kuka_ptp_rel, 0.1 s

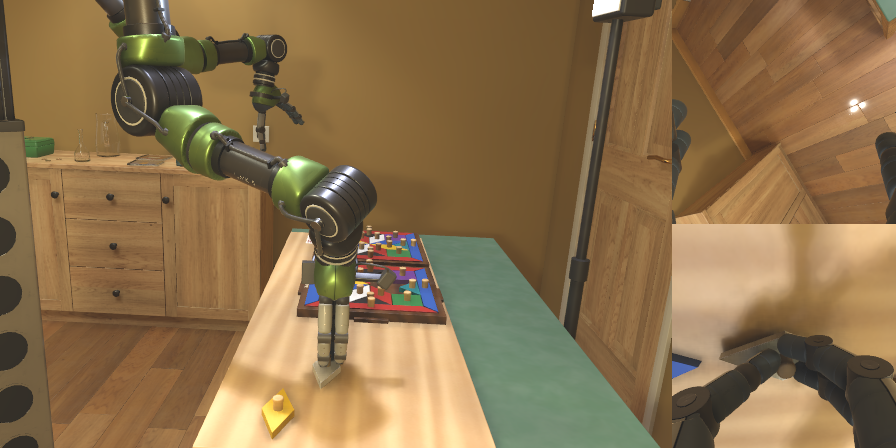R joints 79 -2 80 28 -98 55, 187 -535 41, -7 -7 -100, -70 -71 10, 2, tips 0 -11 145, 12 4 145, -12 13 147. L joints 0 37 61 0 -109 0, 727 220 256, 48 0 -88, -88 0 -48, 126, tips 0 75 145, 12 -74 147, -12 -74 147. Torso joints 831. Base. Camera -350 -1049 427, 70 67 -25, 70 -71 4

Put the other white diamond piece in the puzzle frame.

R: PTP_REL {A1 0.07, A2 -0.13, A3 0.62, A4 0.01, A5 -0.46, A6 0.17}
R: GRIP(0.0)
